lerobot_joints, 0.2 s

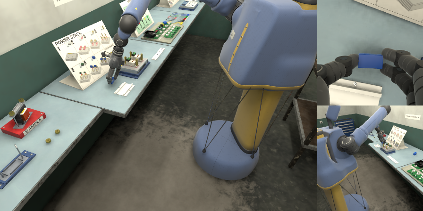R joints 117 5 -128 89 -59 10 -81, 894 39 866, 29 -10 -95, -29 -96 1, 36, tips 0 -29 176, 15 29 178, -15 29 178. Torso joints 562. Base. Camera 751 1185 1579, -10 -77 -63, -99 11 3
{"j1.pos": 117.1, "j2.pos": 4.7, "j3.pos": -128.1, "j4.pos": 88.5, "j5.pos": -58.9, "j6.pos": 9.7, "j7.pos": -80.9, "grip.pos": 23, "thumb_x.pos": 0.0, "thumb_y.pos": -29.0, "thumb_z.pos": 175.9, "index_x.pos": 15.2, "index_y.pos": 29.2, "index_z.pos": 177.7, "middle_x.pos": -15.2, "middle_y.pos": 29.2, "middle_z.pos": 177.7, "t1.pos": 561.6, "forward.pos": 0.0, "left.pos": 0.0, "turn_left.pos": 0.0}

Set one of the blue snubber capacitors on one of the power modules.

{"j1.pos": 120.3, "j2.pos": 7.6, "j3.pos": -126.8, "j4.pos": 92.8, "j5.pos": -60.8, "j6.pos": 10.6, "j7.pos": -79.1, "grip.pos": 14, "thumb_x.pos": 0.0, "thumb_y.pos": -12.0, "thumb_z.pos": 170.9, "index_x.pos": 15.2, "index_y.pos": 14.2, "index_z.pos": 173.7, "middle_x.pos": -15.2, "middle_y.pos": 15.2, "middle_z.pos": 173.7, "t1.pos": 561.7, "forward.pos": 0.1, "left.pos": 0.1, "turn_left.pos": 0.0}
